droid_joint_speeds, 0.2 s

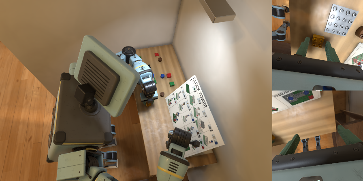R joints 135 43 -87 101 -75 101 -120, 500 -210 204, 0 0 -100, 0 -100 0, 110. L joints 107 39 -81 118 -98 95 -10, 439 145 30, 1 -1 -100, 100 6 1, 46. Torso joints 378. Base. Camera 315 -363 1116, 4 49 -87, 99 -13 -3

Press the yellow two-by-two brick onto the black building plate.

[0.00, 0.00, 0.00, 0.00, 0.00, 0.00, 0.00, 0.00, -0.08, 0.00, -0.05, -0.02, -0.10, -0.07, -0.01, 0.58, 0.000, 0.000, 0.000, 0.00]
